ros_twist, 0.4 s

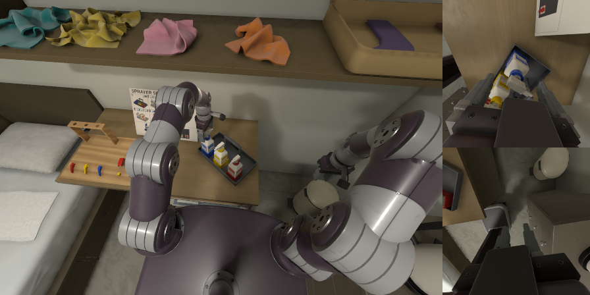R 329 -360 282, 0 0 -100, 0 -100 0, 31. L 556 150 207, -1 0 -100, 97 -26 -1, 94. Base. Camera 13 7 909, 55 6 -84, 11 -99 0

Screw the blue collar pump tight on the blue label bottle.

right_twist: {linear: {x: 0.000, y: 0.000, z: 0.000}, angular: {x: 0.00, y: 0.00, z: 0.00}}
right_gripper: {position: 0.031}
left_twist: {linear: {x: 0.000, y: 0.001, z: -0.001}, angular: {x: 0.02, y: 0.01, z: 2.19}}
left_gripper: {position: 0.035}
cmd_vel: {linear: {x: 0.000, y: 0.000}, angular: {z: 0.000}}
